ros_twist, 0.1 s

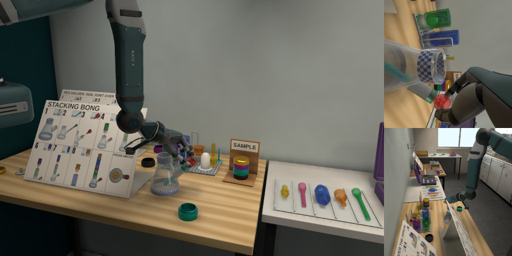R 510 -272 120, 20 -66 -73, 98 18 11, 15, tips 15 25 124, 15 66 126, 7 45 62. Base. Camera -213 -715 466, 82 50 -27, 52 -85 2

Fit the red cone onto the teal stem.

twist: {linear: {x: 0.000, y: 0.000, z: 0.000}, angular: {x: 0.00, y: 0.00, z: 0.00}}
gripper: {position: 0.000}
thumb: {thumb_x: 0.000, thumb_y: 0.000, thumb_z: 0.000}
index: {index_x: 0.000, index_y: 0.000, index_z: 0.000}
middle: {middle_x: 0.000, middle_y: 0.000, middle_z: 0.000}
cmd_vel: {linear: {x: 0.000, y: 0.000}, angular: {z: 0.00}}
